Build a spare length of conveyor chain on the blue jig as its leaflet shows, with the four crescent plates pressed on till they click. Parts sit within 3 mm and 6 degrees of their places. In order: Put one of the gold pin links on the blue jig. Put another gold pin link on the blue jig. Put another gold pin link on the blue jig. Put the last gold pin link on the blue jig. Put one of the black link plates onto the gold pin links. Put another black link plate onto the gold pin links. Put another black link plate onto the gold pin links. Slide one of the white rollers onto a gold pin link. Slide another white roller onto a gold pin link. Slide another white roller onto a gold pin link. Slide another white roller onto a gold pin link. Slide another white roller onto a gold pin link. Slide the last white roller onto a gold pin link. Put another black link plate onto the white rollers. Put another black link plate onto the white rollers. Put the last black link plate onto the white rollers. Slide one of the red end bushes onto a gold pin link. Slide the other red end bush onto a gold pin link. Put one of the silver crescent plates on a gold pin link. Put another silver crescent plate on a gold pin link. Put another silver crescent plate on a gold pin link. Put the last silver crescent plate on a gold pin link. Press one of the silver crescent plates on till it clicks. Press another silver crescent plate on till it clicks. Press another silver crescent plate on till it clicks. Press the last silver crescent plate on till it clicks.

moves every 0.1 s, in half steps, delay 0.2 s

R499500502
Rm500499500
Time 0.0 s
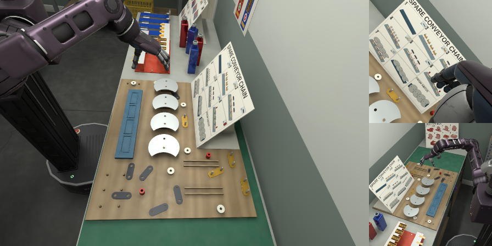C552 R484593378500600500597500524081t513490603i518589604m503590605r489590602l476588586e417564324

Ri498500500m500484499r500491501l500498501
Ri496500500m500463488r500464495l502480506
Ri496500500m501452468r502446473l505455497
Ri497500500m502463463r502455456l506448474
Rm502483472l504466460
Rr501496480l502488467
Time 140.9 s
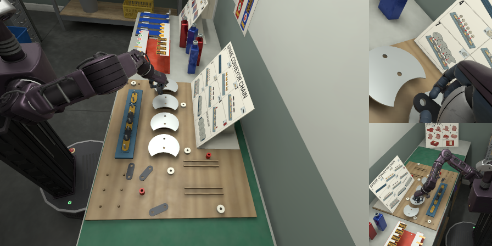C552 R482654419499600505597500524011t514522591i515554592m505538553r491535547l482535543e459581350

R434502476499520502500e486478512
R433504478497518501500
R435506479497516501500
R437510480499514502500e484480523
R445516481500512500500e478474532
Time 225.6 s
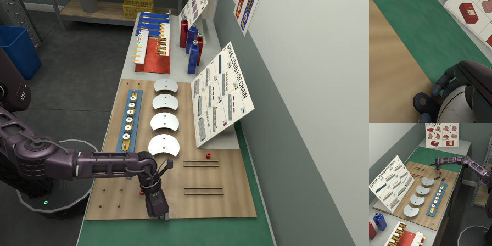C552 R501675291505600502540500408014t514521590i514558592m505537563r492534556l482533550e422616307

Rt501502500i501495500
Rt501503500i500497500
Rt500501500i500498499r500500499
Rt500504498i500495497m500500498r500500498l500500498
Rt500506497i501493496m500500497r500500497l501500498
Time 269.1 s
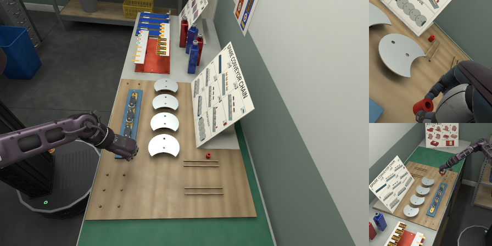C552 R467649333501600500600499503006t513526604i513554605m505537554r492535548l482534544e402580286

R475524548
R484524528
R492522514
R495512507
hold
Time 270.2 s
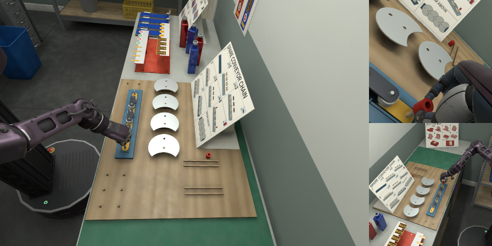C552 R460657346500600500600500503006t513526604i513554605m505537554r492535548l482534544e408583291

R497516501
R497520501
R499522502
R499522502
R499518502
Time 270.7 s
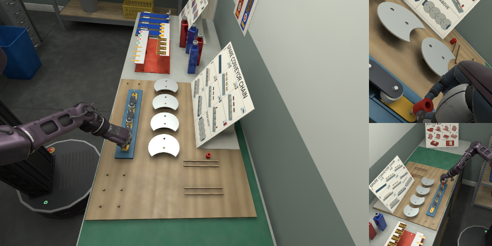C552 R460662346501600500600499503006t513526604i513554605m505537554r492535548l482534544e409585292

R497516501
hold
hold
hold
Rt500503499i500497499
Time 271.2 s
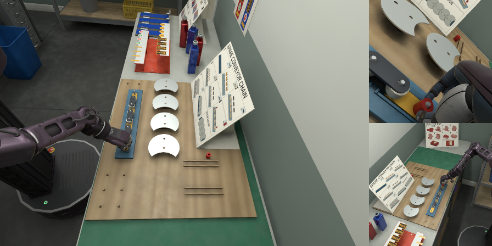C552 R459665346501600500600499503007t513526604i513554605m505537554r492535548l482534544e409587292

Rt500501500i500499500
Rt500498500i500502500
Rt500496500i500504500
Rt500496500i500504500
Rt500495500m500500501r500500501l500500501
Rm500499504l500499503
Rt500497500i500501500m500499506r500498503
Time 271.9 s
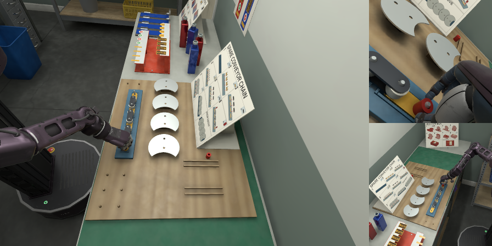C552 R459665346501600500600499503013t513522604i513558605m505537554r492535548l482534544e409587292

R499496502i500501500m500500505r500498503
R499490502m500500504r500498503l501499502
R499476502r500500502l501499502
R499464502r500500502l501499502e493482491
R508450501m500500501e493476491
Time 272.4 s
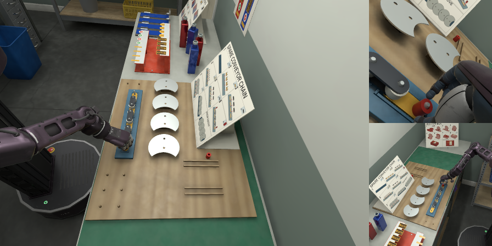C552 R460663346501600500600499503016t513519604i513560605m505536561r492533553l482532548e409586292

R522440499r500500502l500500501e493474491
R545440497e504474502
R570448495
R588468496r500501501l500501501
R594494494
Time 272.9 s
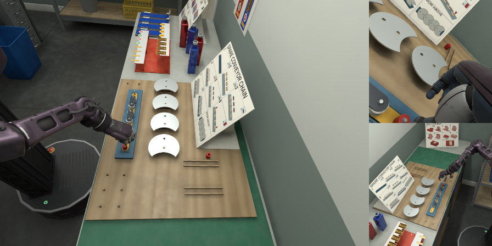C552 R466650345501600500600499503016t513519604i513560605m505536562r492533555l482532549e409580292

R585514495500500500500
R565526495
R540524497
R515514500
hold
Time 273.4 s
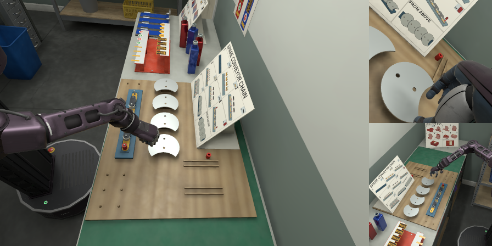C552 R488652343500600500600500503016t513519604i513560605m505536562r492534556l482533550e417581301

hold
B501500500
B508498500
B522493500
B537489501
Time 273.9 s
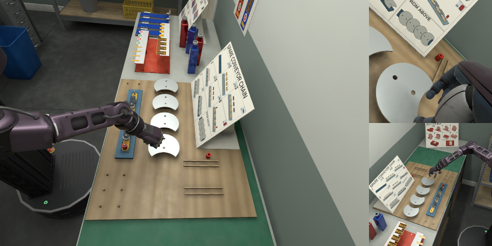C552 R488652344501600500600499503016t513519604i513560605m505536562r492534556l482533550e419582301

B548486501
B552485501
B551484501
B543487501
B532490501
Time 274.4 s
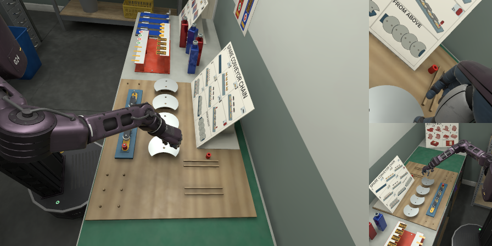C552 R512653344501600500600499504016t513519604i513560605m505536562r492534556l482533550e443582302

R491494501 B517495501
hold
hold
hold
hold
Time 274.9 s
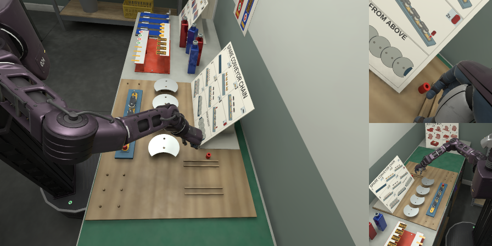C552 R523652345501600500600499504016t513519604i513560605m505536562r492534556l482533550e452581302

hold
hold
hold
R513492499
R534490497
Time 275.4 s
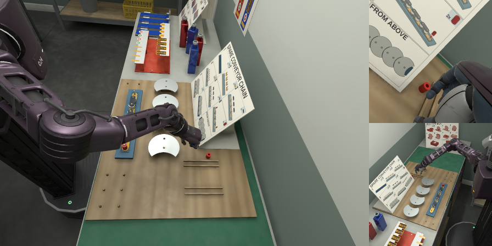C552 R523652345501600500600499504016t513519604i513560605m505536562r492534556l482533550e453582302

R555492497
R567498496500502500500
R570506495
R561514495
R547518496500500500500
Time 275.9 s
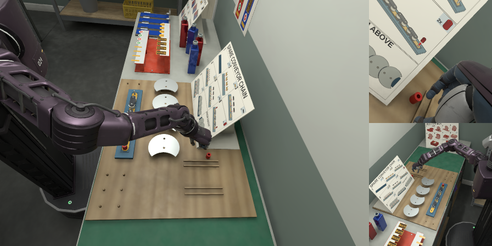C552 R535652344500600500600500503016t513519604i513560605m505536562r492534556l482533550e459583311

R529516497
R513510499
hold
hold
hold
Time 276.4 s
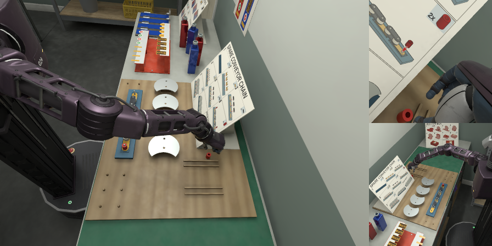C552 R545655343500600501600500503016t513519604i513560605m505536562r492534556l482533550e462587319

R497508501
R499518502
R499528502
R499532502498502499500
R497534501
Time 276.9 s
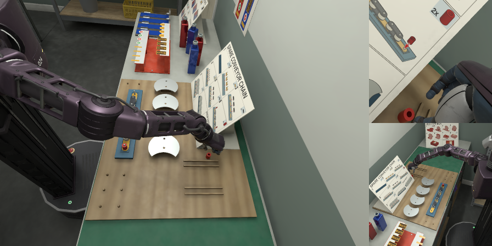C552 R545658343500600500600500503016t513519604i513560605m505536562r492534556l482533550e462590321

R497532501
R497528501
R498524499
R497518501
R497514503
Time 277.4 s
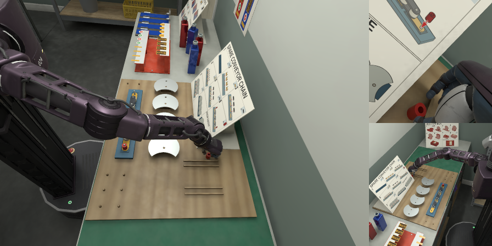C552 R545667342500600500600500502016t513519604i513560605m505536562r492534556l482533550e463595325

hold
R497500501
hold
hold
hold
hold
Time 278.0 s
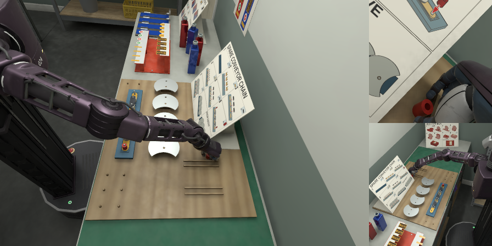C552 R545669343500600500600500502016t513519604i513560605m505536562r492534556l482533550e463597326

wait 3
Rt500504500i500496500
hold
hold
Rt500503500i500496500
Rt500503500i500496500
Rt500503500i500496500
Rt500503500i500496500
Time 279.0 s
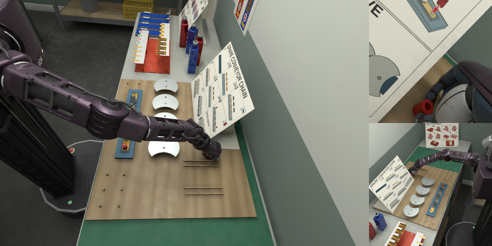C552 R545669343500600500600500502008t513524604i513554605m505536562r492534556l482533550e463597326

Rt500501500i500498500
Rt501506498i501494498m500500498r500500498l500500498
Ri501493498m500500497
Rt500508498i501492498r500500497l501500498
Rm500500497l501500498
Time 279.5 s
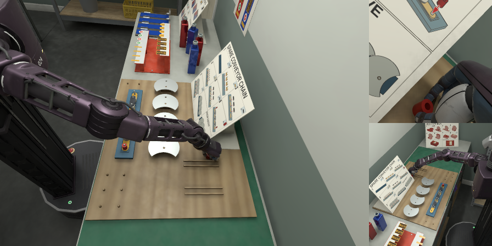C552 R545669343500600500600500502007t513525604i513552605m506536561r492534554l482533549e463597326

Rm500500497r500500498
Rr500500498l500500498
Rm500500497r500500498l500500498
R497494501
R495488502m500500498r500500498l500501498
R496478500e502480490
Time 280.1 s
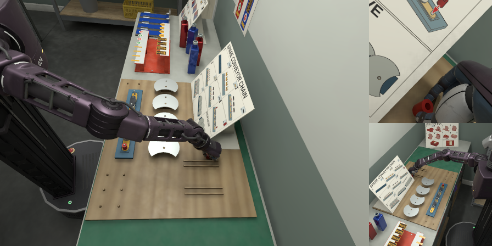C552 R545669343500600500600500502006t513525604i513552605m506537556r492534551l482533546e463597326

R497466501
R497456503
R495446502m500501499r499501499
R487442505500496500500
R470446514500492500500
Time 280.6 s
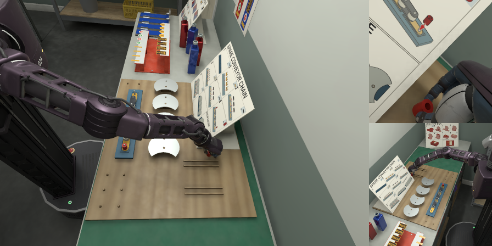C552 R545660343500600499600500502007t513525604i513552606m506537555r492534549l482534544e462590321

R447458523500486500500
R422468536500480500500
R407476550502476501500e471474444
R401484560501474503500e478480460
R401492569499474502500e480488470
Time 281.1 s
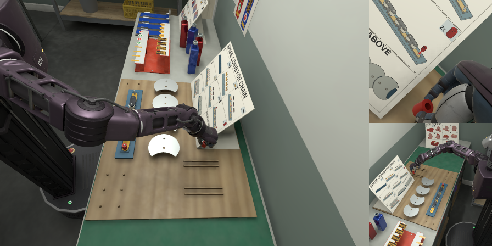C552 R533651348501600499599499514007t512525604i513552606m506538554r491535549l482534544e457581308

R405496575499474502500e489498485
R408500579501476503500e496500494
R407500580501476503500e504502506
R409500581500474500500e507502509
R412498580500474500500
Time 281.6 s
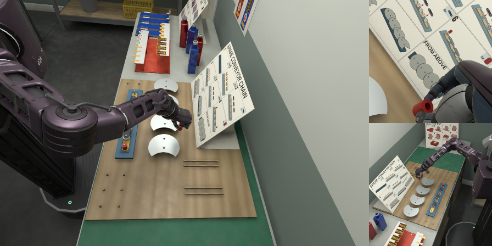C552 R509649367500600500594500535007t512525604i513552606m506538554r491535549l482534544e454580305

R414500581501476503500
R415502583501476503500
R417502584500476500500
R415502583500476500500e528508557
R420502581500480500500
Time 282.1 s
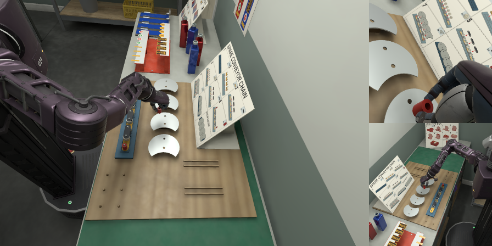C552 R485649390501600500582500557007t512525604i513552606m506538554r491535549l482534544e459583313

R426502577500482500500
R436504570500484500500
R447506564502488501500
R454508563501492503500e514512569
R459508561499494502500
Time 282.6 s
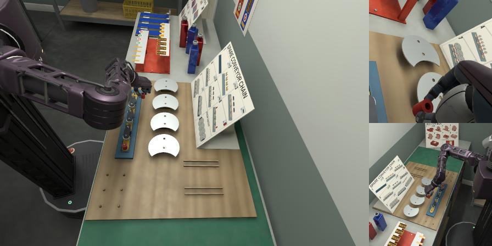C552 R467650409501600500573499569007t512525604i513552606m506538554r491535549l482534544e466587329

R463510558500494500500
R466514551501494498500
R471516538501494498500
R482518523
R491516511
